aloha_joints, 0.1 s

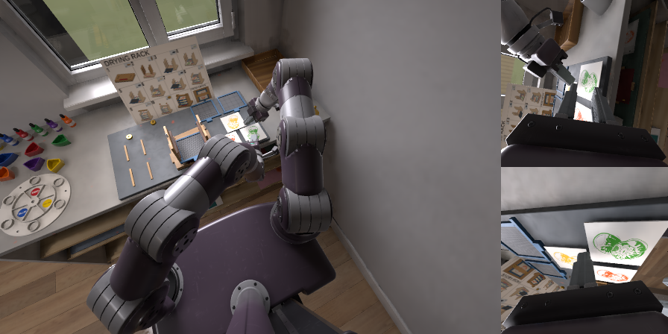R joints 23 62 6 76 -131 -42 24, 570 -284 58, 27 43 -86, -95 -1 -30, 0. L joints -60 56 26 80 40 -50 91, 441 -261 81, 80 -42 -44, -48 0 -88, 29. Torso joints 707. Base. Camera 1 -30 784, 42 -20 -89, -43 -90 0
[-1.055, 0.972, 0.459, 1.402, 0.694, -0.868, 1.580, 0.31, 0.399, 1.089, 0.099, 1.328, -2.290, -0.729, 0.416, 0.00, 0.707, 0.000, 0.000, 0.000]

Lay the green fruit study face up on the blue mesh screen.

[-1.055, 0.972, 0.459, 1.401, 0.694, -0.868, 1.580, 0.31, 0.395, 1.091, 0.103, 1.332, -2.292, -0.717, 0.417, 0.00, 0.707, 0.000, 0.000, 0.000]
